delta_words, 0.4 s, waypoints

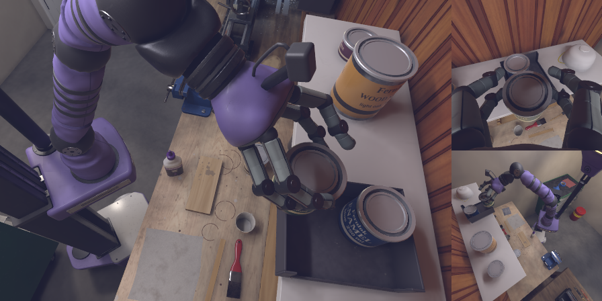R 125 270 127, 76 50 -41, -47 0 -88, 64, tips 18 -40 147, 18 40 146, -18 41 146, -18 -41 146. Camera 949, 5 87 48, 100 -5 0

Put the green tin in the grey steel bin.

R right 27 down 26 near 19 tipaway 0 open 1t500500500i500500500m500486499r500513498
